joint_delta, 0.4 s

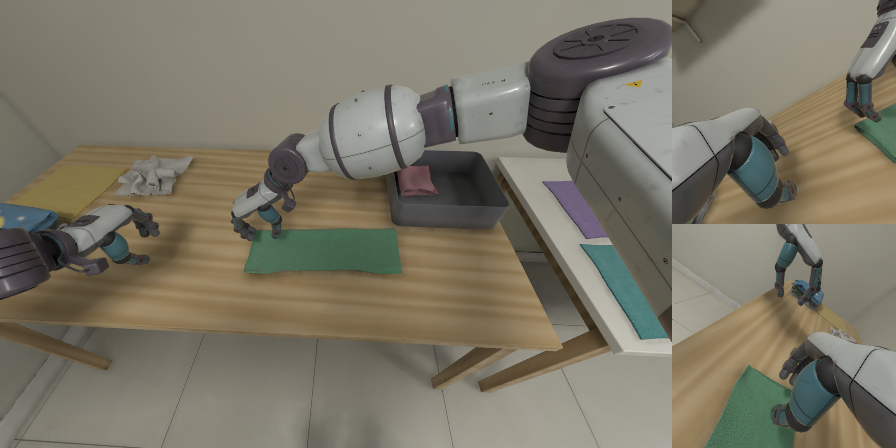R joints 122 15 -115 95 102 -31 -16, 641 197 869, 1 -2 -100, 3 100 -2, 45, tips 21 25 153, 30 91 155, 6 91 154. L joints 84 97 -81 135 22 -43 78, 561 437 927, 26 1 -97, -96 -9 -26, 44, tips 21 -26 153, 30 -90 155, 6 -91 154. Torso joints 443. Base. Head 0 49. Camera 212 0 1395, 66 0 -75, 0 -100 0

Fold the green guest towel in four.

R451443505431504487455499t500500500i500500500 L500500499500498501501501t500500500m500500500 B500500500
